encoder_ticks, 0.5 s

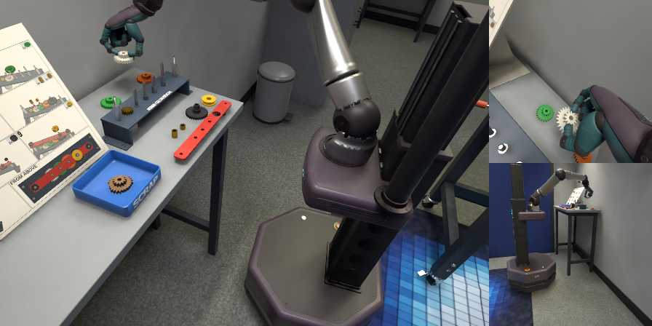R joints 42 49 74 68 -47 54 15, 705 19 944, -2 16 -99, 98 17 1, 12, tips 17 27 107, 18 64 108, 6 44 67, -10 41 60, -21 40 55. Torso joints 492. Base. Camera 229 742 1357, 11 -72 -68, -96 -25 10
2525,2607,2891,2826,1516,2658,2214,12,17,27,107,18,64,108,6,44,67,-10,41,60,-21,40,55,492,0,0,2048

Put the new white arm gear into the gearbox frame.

2548,2639,3022,2913,1554,2699,2056,9,17,29,106,19,60,107,6,44,67,-10,41,60,-21,41,54,493,0,0,2048
